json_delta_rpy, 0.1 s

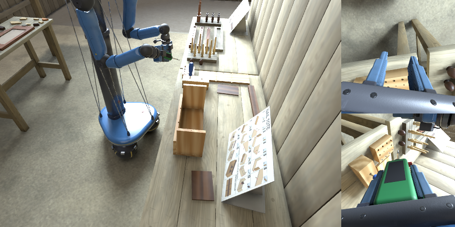R 424 58 251, 10 83 -55, -34 54 77, 46. L 326 240 120, 12 1 -99, 1 100 1, 40. Base. Camera 1112 -1062 993, -37 62 -69, 86 50 -1

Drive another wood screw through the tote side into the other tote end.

{"right": {"grip": 0.39}, "base": {"forward": 11.7, "left": -19.7, "turn_left": -0.5}}
